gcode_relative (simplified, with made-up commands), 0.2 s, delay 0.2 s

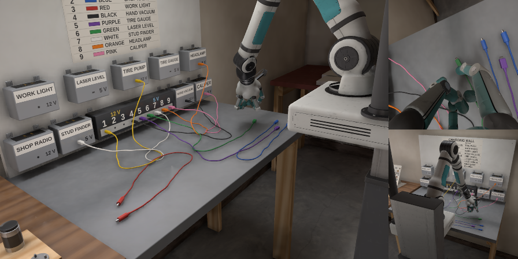R 504 -175 97, 19 -51 -84, -29 79 -54, 39, tips 0 28 99, 21 -7 147, 16 22 109, -16 22 108, -21 -7 147. Base. Camera -191 1038 526, 60 -71 -36, -78 -63 -5

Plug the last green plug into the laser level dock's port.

G91 G1 X0.1 Y0.0 Z-14.9 A0.0 B0.0 C0.0 S38.9
